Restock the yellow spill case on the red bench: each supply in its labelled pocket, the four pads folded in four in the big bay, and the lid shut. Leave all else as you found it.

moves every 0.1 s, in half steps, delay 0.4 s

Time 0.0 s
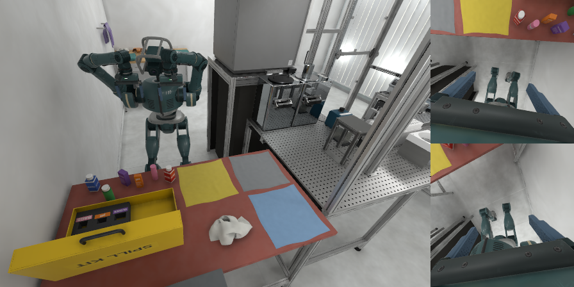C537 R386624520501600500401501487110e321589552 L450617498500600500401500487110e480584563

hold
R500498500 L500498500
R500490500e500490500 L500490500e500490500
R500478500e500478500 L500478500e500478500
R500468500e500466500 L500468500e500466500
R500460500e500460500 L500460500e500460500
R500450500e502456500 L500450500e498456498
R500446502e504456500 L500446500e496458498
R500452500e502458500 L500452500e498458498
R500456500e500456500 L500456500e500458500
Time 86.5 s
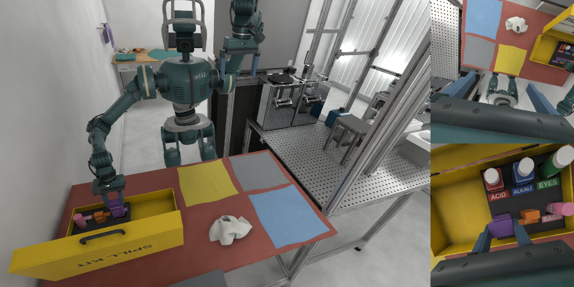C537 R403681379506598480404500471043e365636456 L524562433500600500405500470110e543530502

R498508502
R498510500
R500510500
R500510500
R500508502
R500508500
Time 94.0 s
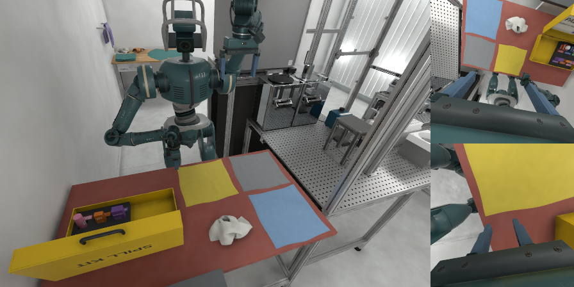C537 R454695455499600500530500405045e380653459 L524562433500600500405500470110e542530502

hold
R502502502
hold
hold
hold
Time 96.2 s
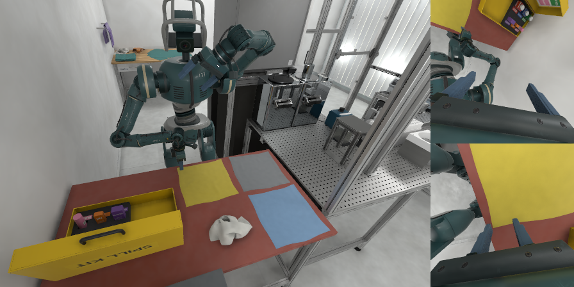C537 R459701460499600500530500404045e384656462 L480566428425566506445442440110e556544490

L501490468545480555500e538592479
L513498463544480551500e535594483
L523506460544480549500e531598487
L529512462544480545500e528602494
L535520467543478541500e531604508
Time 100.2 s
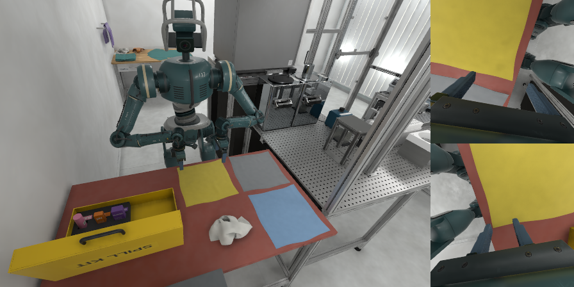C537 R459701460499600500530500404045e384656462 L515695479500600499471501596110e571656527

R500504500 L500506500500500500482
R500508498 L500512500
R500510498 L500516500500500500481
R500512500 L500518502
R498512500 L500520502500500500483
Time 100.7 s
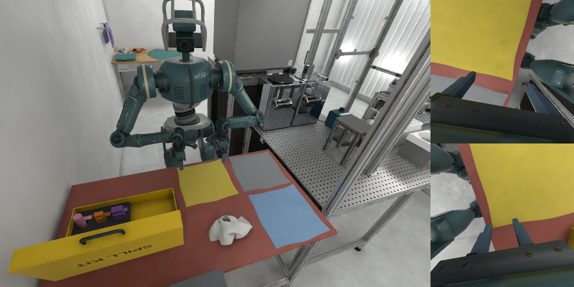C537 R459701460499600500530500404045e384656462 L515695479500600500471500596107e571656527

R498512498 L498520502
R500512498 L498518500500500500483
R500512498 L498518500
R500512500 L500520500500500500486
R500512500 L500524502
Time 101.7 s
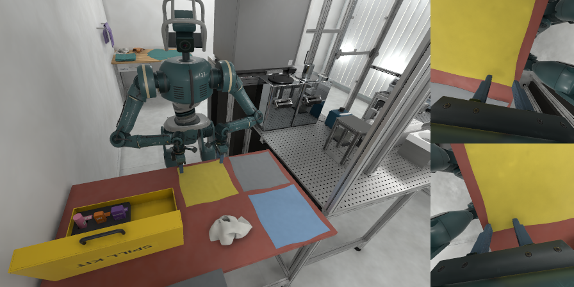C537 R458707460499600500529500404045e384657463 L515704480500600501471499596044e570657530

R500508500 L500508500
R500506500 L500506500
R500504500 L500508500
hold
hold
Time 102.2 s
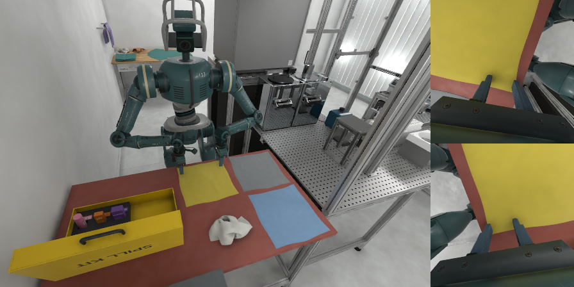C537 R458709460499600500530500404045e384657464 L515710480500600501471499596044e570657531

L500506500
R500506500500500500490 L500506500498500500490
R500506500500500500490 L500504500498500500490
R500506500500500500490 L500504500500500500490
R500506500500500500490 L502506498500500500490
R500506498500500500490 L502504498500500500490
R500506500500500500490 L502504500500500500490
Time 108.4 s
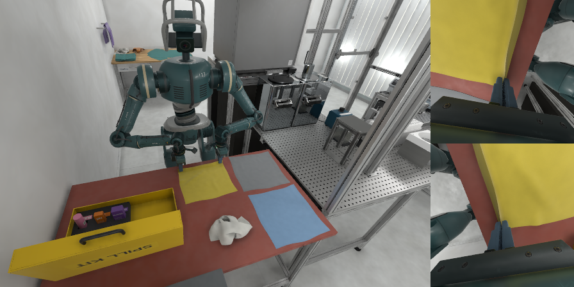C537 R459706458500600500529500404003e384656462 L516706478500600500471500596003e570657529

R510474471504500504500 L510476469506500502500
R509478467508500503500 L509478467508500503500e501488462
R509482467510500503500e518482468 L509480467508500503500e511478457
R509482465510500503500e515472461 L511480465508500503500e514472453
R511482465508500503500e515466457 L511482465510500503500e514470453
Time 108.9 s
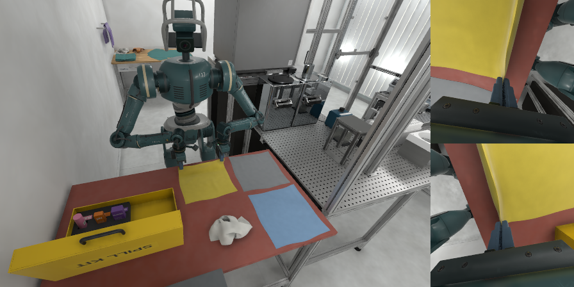C537 R461697452500600501529501404003e387654458 L517697472500600501471499596003e570655523

R510484469508500501500e513464461 L510484469508500503500e513470457
R510484471508500501500e511466465 L510484471506500502500e511470463
R506488477506500502500e508472473 L508488479506500502500e510474471
R505492486504500502500e507480481 L505492486e506482479
Le503490490
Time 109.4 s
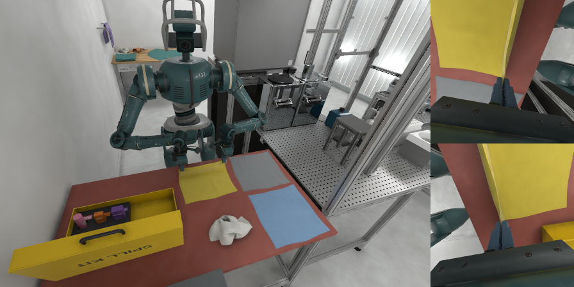C537 R463692444497600509529509405003e391649449 L520692463497600509471491595003e572650512

R500498498 L500500498
hold
hold
L500500500
hold
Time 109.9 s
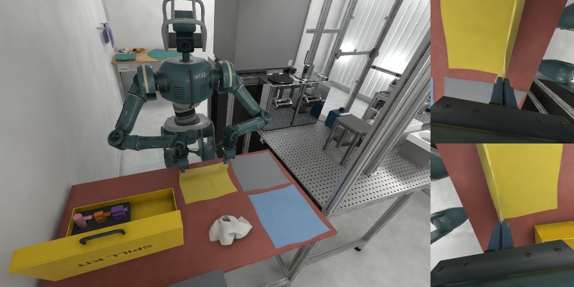C537 R465689439496599513529514405003e393643443 L522689458496599513471486595003e575644505

R500502498 L500500498502500500500
R502504494502500500500 L502502494
R505506486504500502500 L505506488504500502500
R508510477506500502500 L508512477508500503500
R510514471508500503500 L510514471510500503500
R511516465510500503500 L509516467510500503500
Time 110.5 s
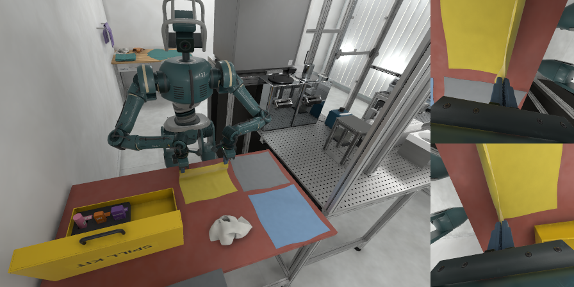C537 R465689438496599513529514405003e393643443 L522689458496599513471486595003e575644505

R511518465510500503500 L511518465510500503500
R511518465510500503500 L511520465510500503500
R511520467510500503500 L511520467510500503500
R511522467510500503500 L512522469510500503500
R510526471512500503500 L510524471510500503500
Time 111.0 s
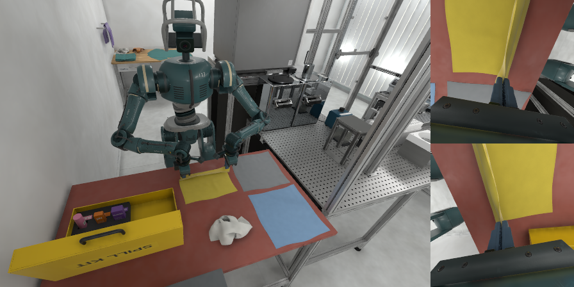C537 R467692431493598521529522407003e398642441 L524693451493598521472478593003e572644501

R508526471512500503500 L508526473512500503500
R508528473510500505500 L508528473512500503500
R508528475510500505500 L508528475510500503500
R508526477510500503500 L508524477508500503500
R505518482508500501500 L505518484508500501500
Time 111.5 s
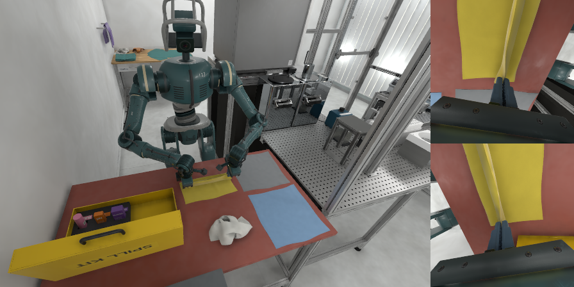C537 R470698423490594532528533410003e407642439 L527699443490594531472467590003e566643493

R503512490504500502500 L501512490
L502506496502500500500
L502502500
hold
hold
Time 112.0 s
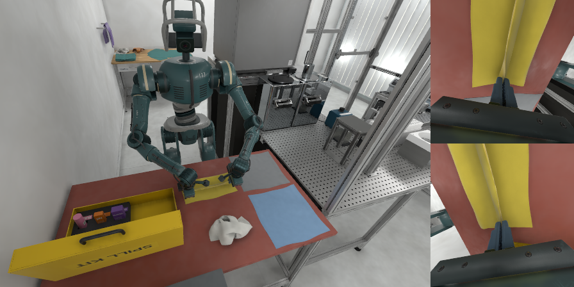C537 R472704417488591540527542413003e418640438 L528705437488591540473458587003e559643486

hold
R500500500500500500518 L500500500500500500517
hold
hold
hold
hold
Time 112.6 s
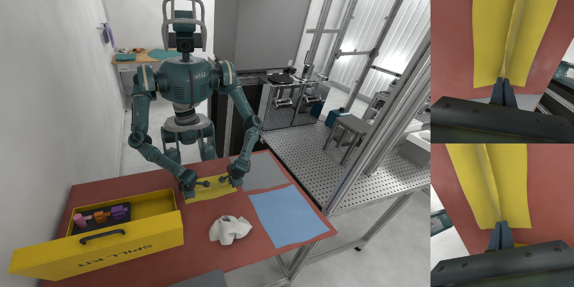C537 R472705417488591540527542413003e419640438 L529705437488591541473458587003e558642485

hold
R500502496496500498500 L502502496496500498500
R501502492492500497500 L501504492490500497500
R505504486484500495500 L505506488484500495500
R507506481477500494500 L507506481477500494500
R508508475477500494500 L508506473477500494500
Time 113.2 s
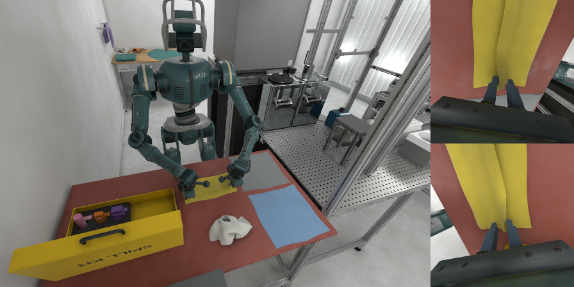C537 R472705417488591540527542413021e419640438 L529705437488591541473458587020e558642485

R509506467479500494500 L509504467479500494500
R513502461481500493500 L511502463481500493500
R513498461483500493500 L513498461482500495500
R511488467486500495500 L511488465486500497500
R508476475488500497500 L508476473490500497500
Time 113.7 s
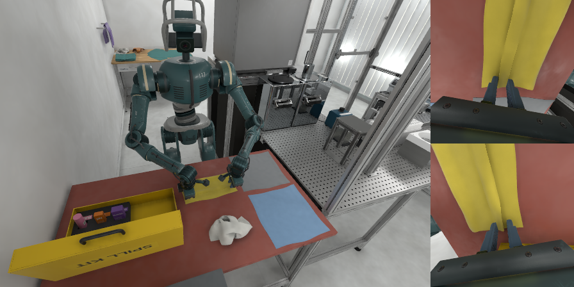C537 R473706413491596526528528408021e415641438 L530707433492596526472473592020e560643487

R505468482492500497500 L505468484492500497500
R503466488494500498500 L503466490494500496500
R503472492496500498500 L503472492494500498500
R502480496 L502480494
R500490498498500500500 L502490498
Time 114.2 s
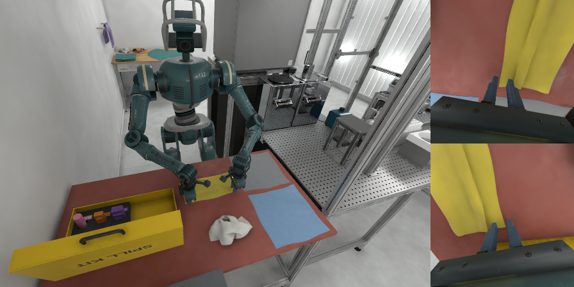C537 R476704404496599512529513405021e415639437 L533705424496599513471487595020e561641486

hold
hold
hold
R499504508500500500497 L497502508498500498497
R497506518498500498500 L491504517496500498492
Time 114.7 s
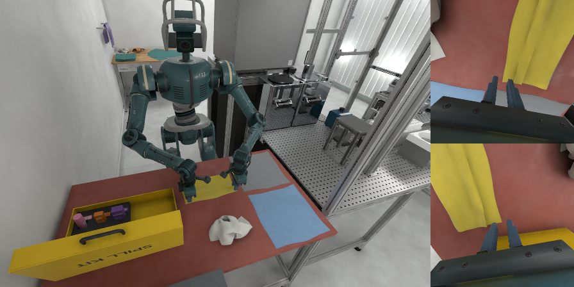C537 R476698402497600508529509405021e413637436 L533698422497600508471491595020e563639486

R494508531494500498495 L486508527494500498500
R493508539494500496491 L483508534494500498496
R493510543494500496500e467510511 L481508538494500498500
R493510543492500499500 L481508538494500498500
R494514545494500498500 L481514538494500498500
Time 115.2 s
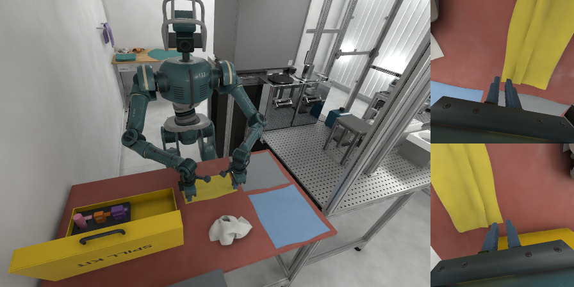C537 R476698404497600508529508405018e412638436 L532699424498600507471493595012e564640488

R491518541496500498493 L483518537496500498494
R493522535 L487522533
R492526529 L490526527
R495526518 L495526516
R498522506 L498522506
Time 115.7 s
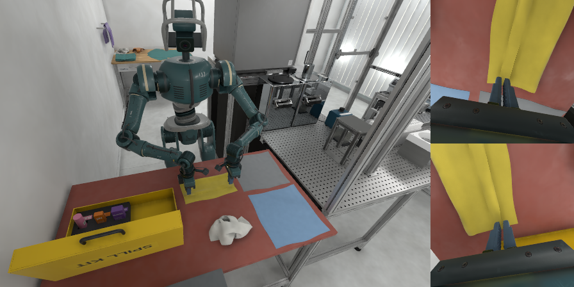C537 R474701415499600501530501404007e404641440 L528701433500600501471499596006e568644496

R500516500 L500518502
R502512500 L498512500
R500508500 L500508498
R500506500 L500506498
R500504500 L500504500
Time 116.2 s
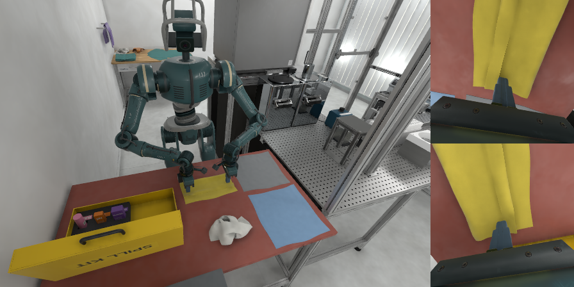C537 R473707421500600500530500404000e401645443 L525707439500600500471500596000e568647500

hold
hold
hold
R500500498 L502498498
R502498496 L502496496
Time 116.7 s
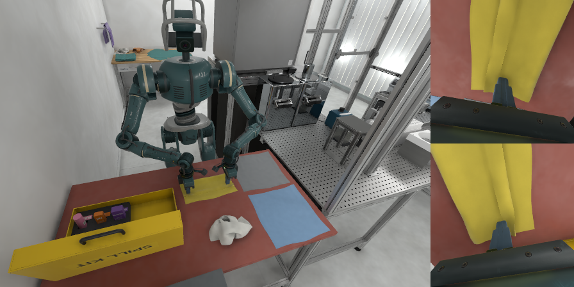C537 R473709421500600500530500404000e402645443 L525709439500600500471500596000e567648500

R503498490 L503496490
R505498486 L505498484
R505498482 L507498481
R506498479 L506500479
R506500477 L506500477
R506500479 L506500477
R506500479 L506500479
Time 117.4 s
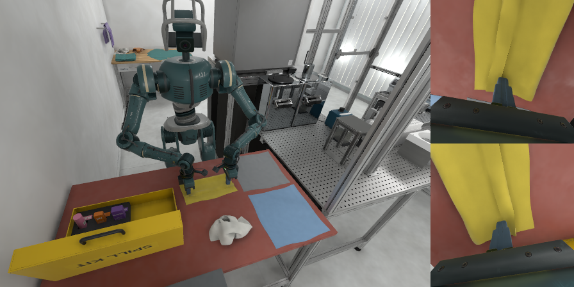C537 R474709419500600500530500404000e403645442 L526709437500600500471500596000e567647499

R506500479 L506500479
R506500477 L506500477
R506500479 L506500477
R508500479 L506500479
R506500479 L506500479
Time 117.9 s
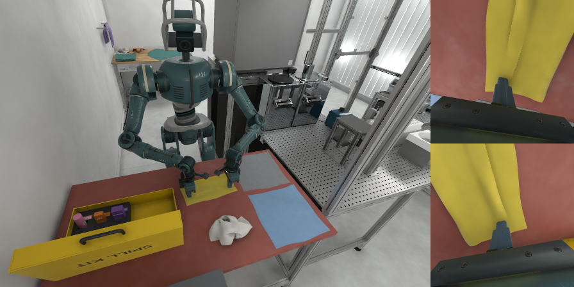C537 R475709413500600500529500404000e406644441 L528709431500600500471500596000e565646495

R507500481 L507500481
R505500484 L505498484
R505500486 L503498488
R501500490 L501500490
R502500496
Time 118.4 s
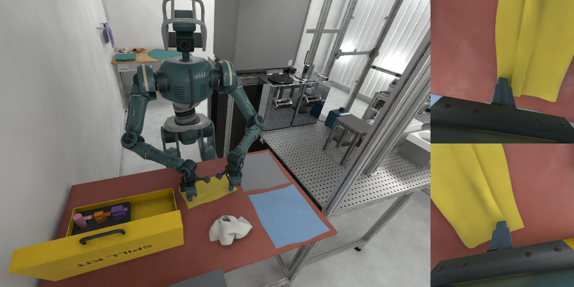C537 R477709408500600500530500404000e410642440 L529709426500600500471500596000e563645492

hold
hold
R500494500500500500510 L502492500500500500510
R500488500500500500509 L502484502500500500509
R498478500 L498474504
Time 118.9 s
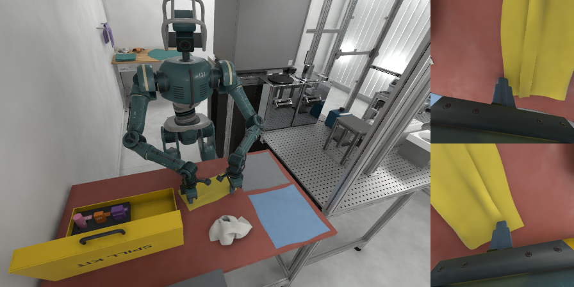C537 R478709405500600500530500404000e412642439 L530709423500600500471500596000e561644490

R496474504500500500505 L495470510500498500506
R491476511500496500500 L490478523500494500500
R484486519500492500510 L485490539500492500510
R478494528500490500500 L480498548500490500500e518508527
R475498532500490500514 L478500550500490500505
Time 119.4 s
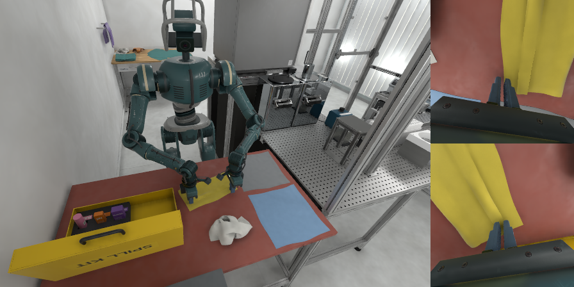C537 R478706405500600500530500404008e411641439 L530706423500600500471500596008e563643490

R473500534502490500500 L478500550500490500500
R473500534502488502506 L478500552502490500505
R475500534500488502500 L478500550502490500500
R475500532500488500504 L478502550500490500505
R475504532502490500500 L478502550500490502500
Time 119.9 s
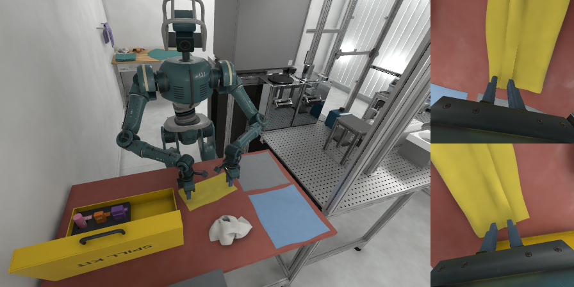C537 R473703410500600499536499407024e404641439 L526703433500600499464501593024e567645495

R478510530502492500500 L480504548500490500500
R486518523 L485516537
R493524515500498500500 L490526525502498500500
R498522506 L495524512
R500518502 L498520506
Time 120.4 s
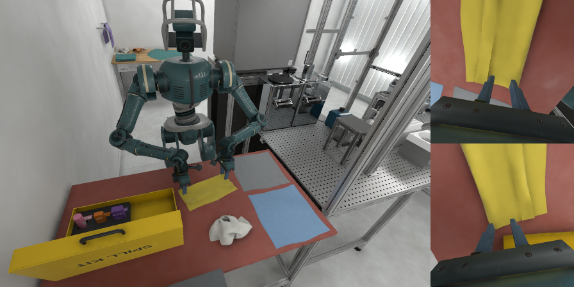C537 R467703419500600500545500411034e395642442 L520703446500600499456500590034e569648503

R500512500 L500516502
R500512500 L500514500
R500510500 L500510498
R500508500 L500508500
L500504500
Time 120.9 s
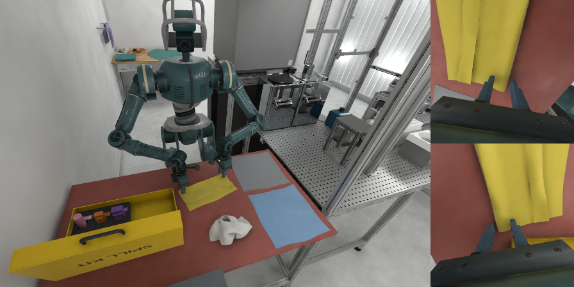C537 R465708422500600500547500412034e393644444 L518707452500600500453500588034e569651507

hold
hold
R500504500500500500466 L500502500500500500467
hold
hold
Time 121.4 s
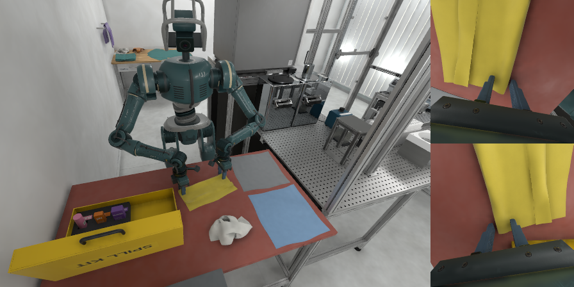C537 R465709422500600500547500412034e393644444 L518710452500600500453500588034e568651507

hold
hold
hold
hold
hold
hold
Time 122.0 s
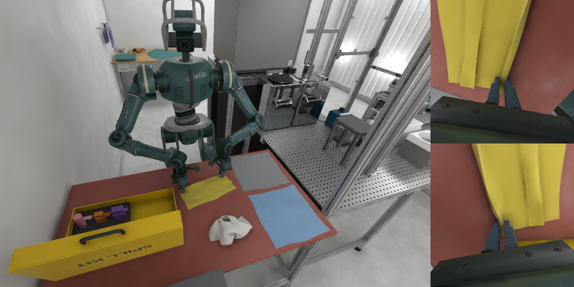C537 R465709422501600499547499412008e393644444 L518710452500600500453500588011e568651507

hold
R496498498 L502496500
R496490498 L502488500
R500476496500500502500 L504476500
R504464494 L504466500
R509454487500496502500 L506456498500496500500
R515450483500492500500 L510450495500492500500
R520446478500490500500e518474474 L512448495500490500500
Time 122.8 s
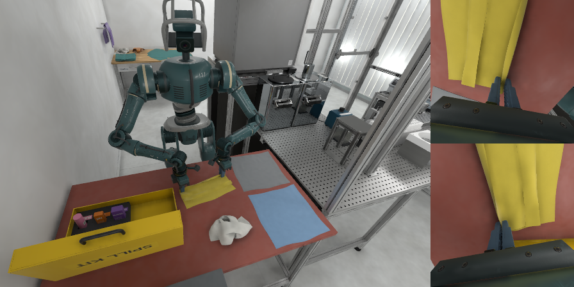C537 R465708423500600500547500412003e393644444 L518708452500600500453500588010e568651507

R522448478500490502500 L514448495502490500500
R524450476500490502500 L514450497502490500500
R528454476498488500500 L514452497500488500500
R534460477496484496500 L514458503498484496500
R542462479496482494500 L517460507496482494500e520476498
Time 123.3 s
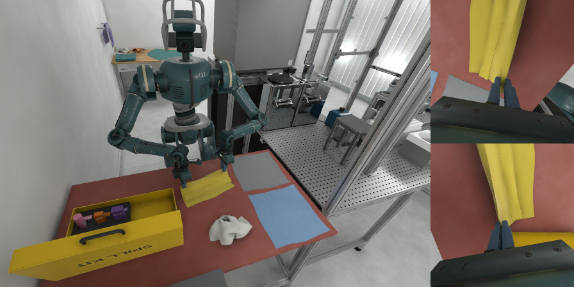C537 R469695419500600500552500415003e395639440 L520696451500600499448500586010e571648505

R549464480493480493500 L519464509493480493500e528466498
R551466480493478493500 L521466508493478493500e530464498
R551468480493478493500 L519468511494478495500e526466498
R551466480493478493500 L517466511494478495500e526464498
R551466480492478495500 L517466513494478495500e524464496
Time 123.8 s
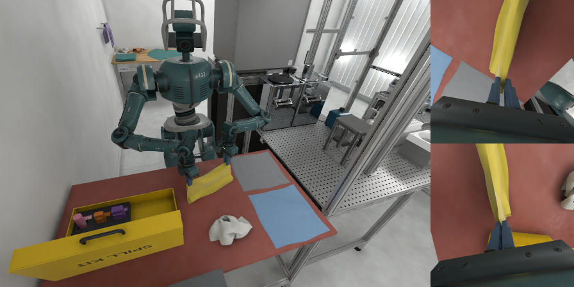C537 R478684413503600498563497422003e403634435 L524684451503600497437504578010e574644504

R549466480492478495500 L519468513496480494500e522464496
R543472483494482495500 L517472511496482494500e518468497
R537476485496486494500 L515476509496484494500e512474497
R527482490496488496500 L509482507498488496500e510480497
R517488493498492496500 L506488504500492498500e508484497
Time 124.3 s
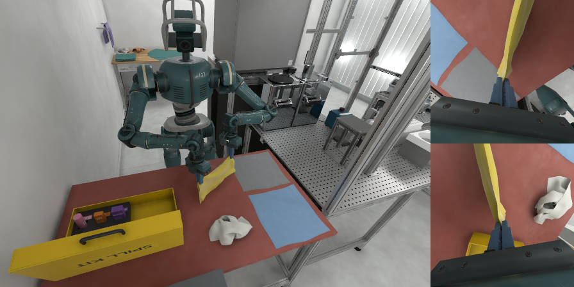C537 R491675407509599493577488437003e413629431 L529675454510599492423513563003e581635503

R508494495498496498500 L504494502
hold
hold
hold
hold
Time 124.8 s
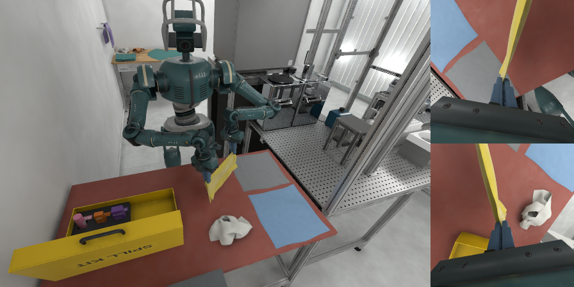C537 R499670404514599491583483446003e419626430 L532670456514599491417517554003e584628503

hold
hold
hold
hold
hold
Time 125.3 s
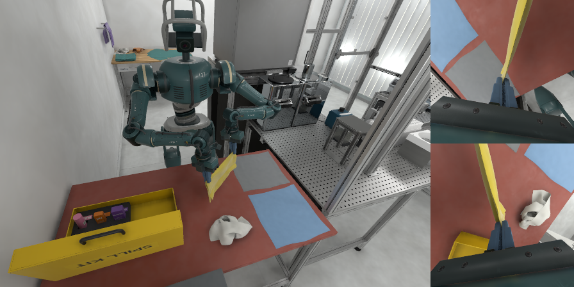C537 R499670404514599491583483447003e419625430 L532670456514599491417517554003e584628503

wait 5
R500506500 L500506502
R498514500500500498500 L498514502498500498500
R496524500498500496500 L498522502498500496500
R494528502 L494528502498500496500
R489534507496500496500 L489534507498500494500
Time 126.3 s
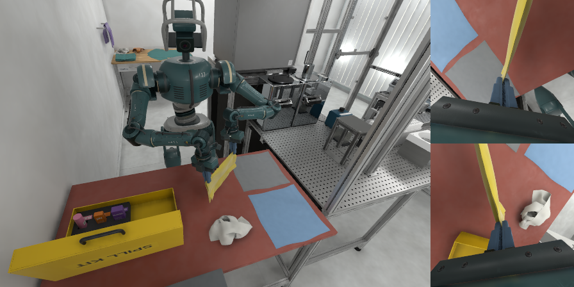C537 R499670404514599491583483447003e419625430 L532670456514599491417517554003e584628503

R483538511496500494500 L483538511496498494500
R473538516495500492500 L475538516495498492500
R469534519495500492500 L470536521495500492500
R468534521495500492500 L468534521495500492500
R470534521495500492500 L470534521495500492500
